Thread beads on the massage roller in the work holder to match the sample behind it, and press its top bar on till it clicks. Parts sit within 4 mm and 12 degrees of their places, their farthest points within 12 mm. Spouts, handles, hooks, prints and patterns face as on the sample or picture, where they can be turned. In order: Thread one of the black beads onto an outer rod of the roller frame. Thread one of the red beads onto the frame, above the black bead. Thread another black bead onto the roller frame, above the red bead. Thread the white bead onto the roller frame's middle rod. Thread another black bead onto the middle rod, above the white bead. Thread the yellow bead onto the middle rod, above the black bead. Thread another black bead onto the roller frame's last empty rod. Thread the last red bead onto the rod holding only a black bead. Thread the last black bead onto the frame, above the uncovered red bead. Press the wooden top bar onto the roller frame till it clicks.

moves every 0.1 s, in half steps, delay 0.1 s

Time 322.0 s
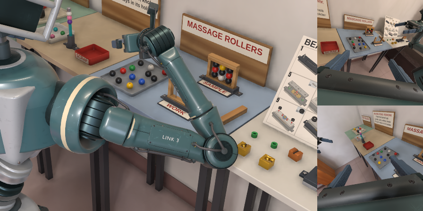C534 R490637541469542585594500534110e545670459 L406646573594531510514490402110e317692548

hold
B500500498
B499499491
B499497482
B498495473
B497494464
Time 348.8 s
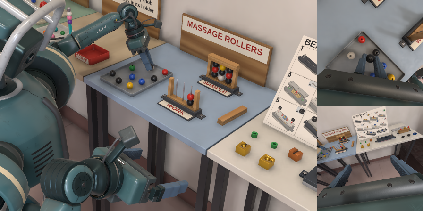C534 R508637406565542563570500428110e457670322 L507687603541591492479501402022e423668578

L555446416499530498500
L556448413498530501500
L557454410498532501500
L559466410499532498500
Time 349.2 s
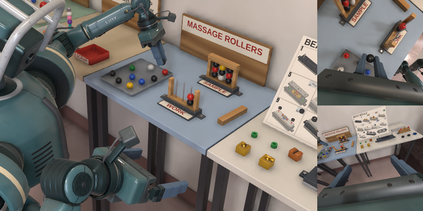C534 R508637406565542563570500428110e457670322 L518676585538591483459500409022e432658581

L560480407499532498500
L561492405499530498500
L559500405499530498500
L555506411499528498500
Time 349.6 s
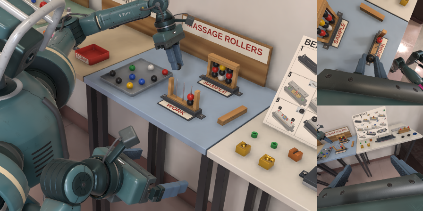C534 R508637406565542563570500428110e457670322 L530672565533591475439500421022e442645581

L541514436499520498500
L526520462499510498500
L511516485
hold
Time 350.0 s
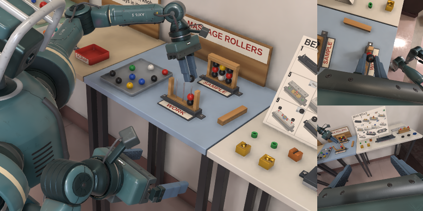C534 R508637406565542563570500428110e457670322 L538675553530591471430500429022e447638580

hold
hold
L501506502
L501512502
L501516502
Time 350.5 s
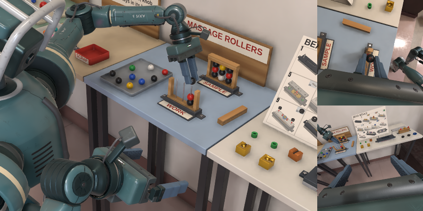C534 R508637405565542563570500428110e456670322 L538677553530591471430500428022e447639580

L500516500
L500524500
L500534500
L498534501
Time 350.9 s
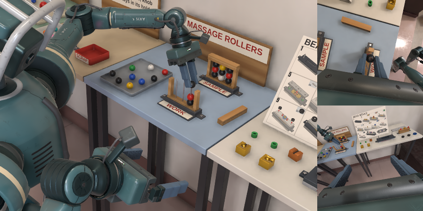C534 R508637405565542563570500428110e456670322 L538681553530591471430500428022e447640580

L498524501
L500512500
hold
hold
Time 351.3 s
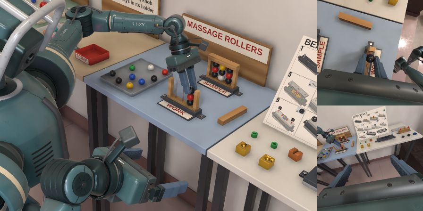C534 R508637406565542563570500428110e457670322 L538685553530591471430500428022e446641580

hold
L500498500500500500511
hold
hold
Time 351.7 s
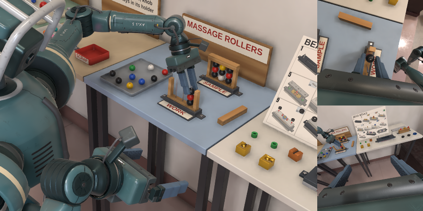C534 R508637406565542563570500428110e457670322 L538685553530591471430500428033e446641580

hold
L500492500
L500476500e504502500
L497454508500498500500
L489436522501492502500
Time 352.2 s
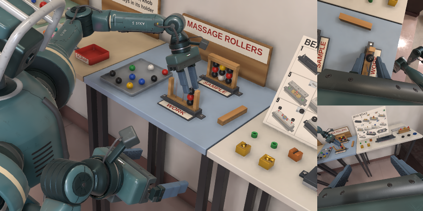C534 R508637406565542563570500428110e457670322 L538682553530591471430500428033e446641580

L478440548500482500500
L463468575500472500500
L454498594499464503500
L450508600501464502500
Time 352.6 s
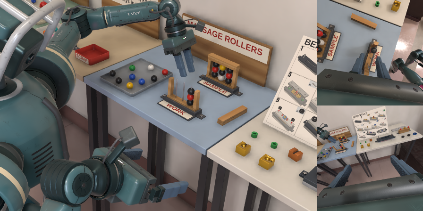C534 R508637406565542563570500428110e457670322 L532672565534591475442500419033e440647581

L452516601501464502500
L451524599501466502500
L453532597501468502500
L454538596501468502500e468534496
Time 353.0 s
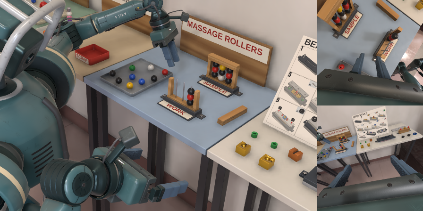C534 R508637406565542563570500428110e457670322 L522676586539591484464500407033e432659581

L454542594501468502500
L454542594501470502500
L455544591501472502500
L458546588503476501500
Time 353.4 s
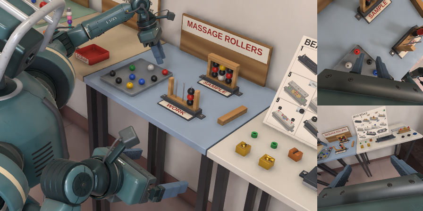C534 R508637406565542563570500428110e457670322 L513684606541591493485499401033e427664580

L464542571503484501500
L474534549501492502500
L487520527
L496510510
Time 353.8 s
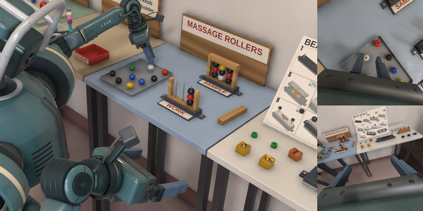C534 R508637406565542563570500428110e457670322 L507691619541591498495500400033e425666579

L501502502502500499500
hold
hold
L500514500
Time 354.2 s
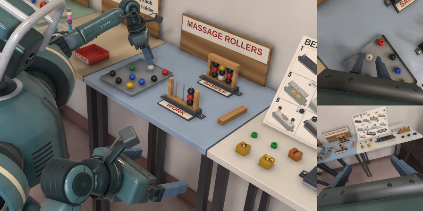C534 R508637406565542563570500428110e457670322 L506692620541591498495500400033e425666579

L500530500
L500540500
L502536499
L500522500
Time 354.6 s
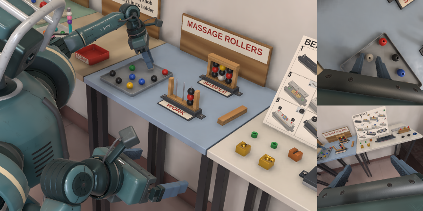C534 R508637406565542563570500428110e457670322 L506698620540591498496500400033e424668578

hold
L500500500
hold
L500500500500500500467
hold
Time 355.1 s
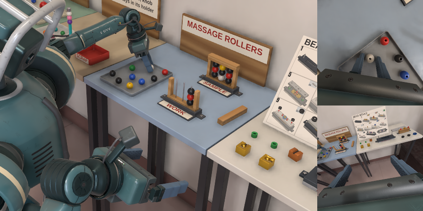C534 R508637406565542563570500428110e457670322 L506700620541591498496500400033e424669578

hold
hold
hold
hold
L500482500
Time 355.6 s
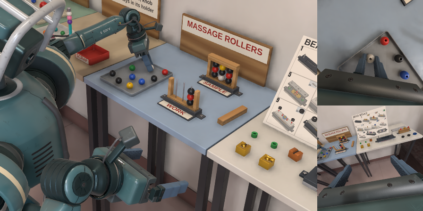C534 R508637406565542563570500428110e457670322 L506700620541591498496500400022e424669578

L503462497
L511438478500508500500
L521428455500516500500
L532432429500526500500
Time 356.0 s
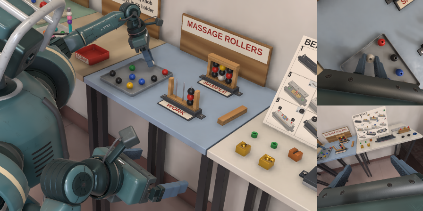C534 R508637406565542563570500428110e457670322 L508691617541591497492500400022e426666579

L538446412500532500500
L543454403498536501500
L544456400497536499500
L544456400497536499500
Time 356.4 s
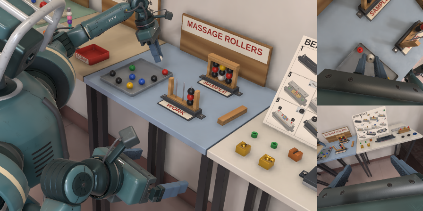C534 R508637406565542563570500428110e457670322 L515680599538592488469500405022e431660580

L542460401499536498500
L543470399500536500500
L545482396499536498500
L545494398499536498500
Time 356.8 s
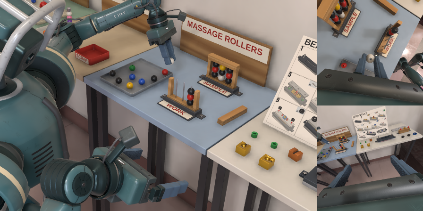C534 R508637406565542563570500428110e457670322 L524673577534592479446500416022e437651581

L541504404499532498500
L532514429498522501500
L520520458498512501500
L509516484
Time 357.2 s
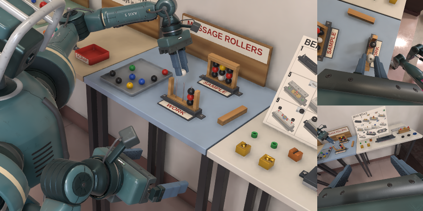C534 R508638405565542563570500428110e457670322 L532675559528592472431500428022e443643581

L502508495499500498500
hold
hold
L501504502
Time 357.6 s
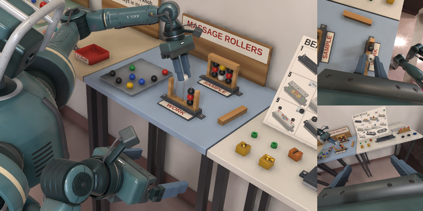C534 R508637406565542563570500428110e457670322 L532676558529591471430500428022e443644581

L501512502
L499518503
L499522503
L500536500
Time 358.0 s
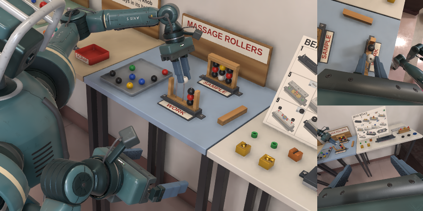C534 R508637406565542563570500428110e457670322 L532679558529591471430500428022e442645581

L500552500
L500564500
L500566500
L498552501
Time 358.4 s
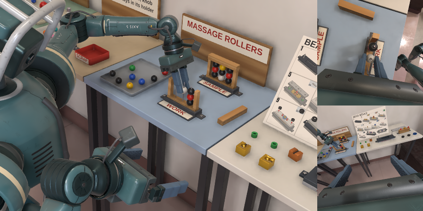C534 R508637406565542563570500428110e457670322 L532690558529591471430500428022e441646581

L498534501
hold
L499504498
hold
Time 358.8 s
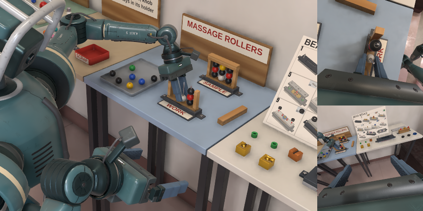C534 R508637406565542563570500428110e457670322 L532696559529591472430500428022e441648581

hold
L500500500500500500511
hold
hold
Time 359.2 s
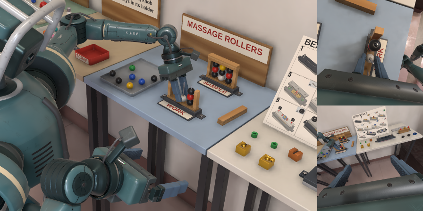C534 R508637406565542563570500428110e457670322 L532696559529591472431500428033e441648581

hold
L500492500
L500476500
L500448500
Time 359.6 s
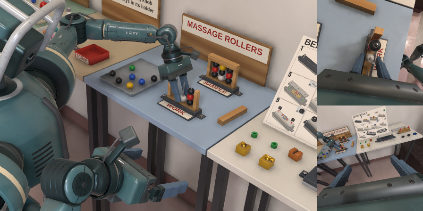C534 R508637406565542563570500428110e457670322 L532694559529591472430500428033e441648581

L502418499
L493406505500496500500
L476410516501488502500
Re500500500 L454438531501478502500e471532503
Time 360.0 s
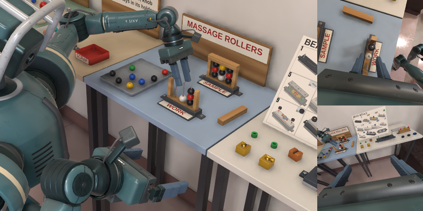C534 R509638405565542563570500428110e457670322 L530676560530591473433500426033e441647581

L435470543501468502500e453560502
L421498551499462503500e445578496
L419506550499460503500e442578491
L421512549501460502500
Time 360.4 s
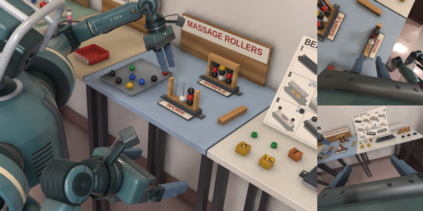C534 R508637406565542563570500428110e457670322 L517672568535591479450499413033e433657581

L422520548501460502500
L424528548501460502500e442558478
L424536548501460502500e428536477
L424540548501460504500e423526475
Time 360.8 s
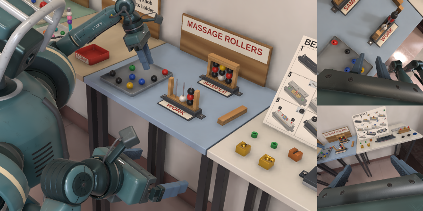C534 R508637406565542563570500428110e457670322 L500678580539592492480499402033e417673576

L426540547501462504500e430530470
L428544546501464502500e438536464
L426550547501466502500
L436546539501476502500
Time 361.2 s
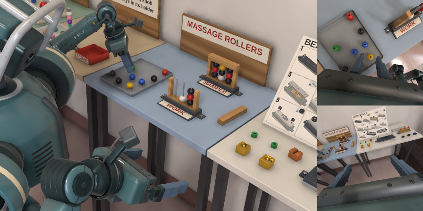C534 R508637406565542563570500428110e456670322 L484687590539592502507500400033e404680568

L455536527501488502500
L476522516
L490510506
hold
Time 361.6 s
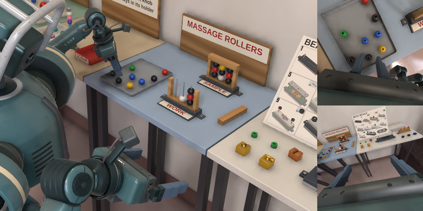C534 R508637406565542563570500428110e456670322 L478692594538592505512500401033e399683564

hold
L500500500
L500508500
L500524500
L499538498
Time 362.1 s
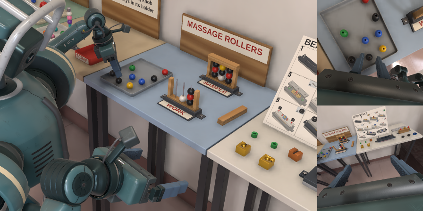C534 R508637405565542563570500428110e456670322 L478694594538592505512500401033e398683564

L499542498
L499532498
L500516500
hold
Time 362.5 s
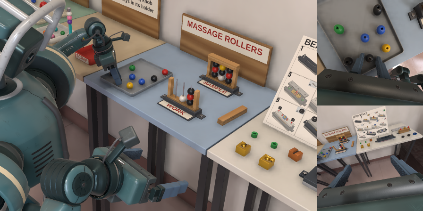C534 R508637406565542563570500428110e456670322 L478700594538592505512500401033e397686561

hold
L500500500500500500467
hold
hold
hold
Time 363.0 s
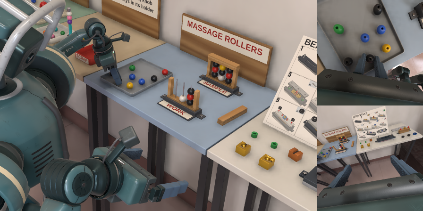C534 R508637406565542563570500428110e456670322 L478700594538592505512500401022e397686561

hold
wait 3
L500484500
L502466499
L514444492500508500500
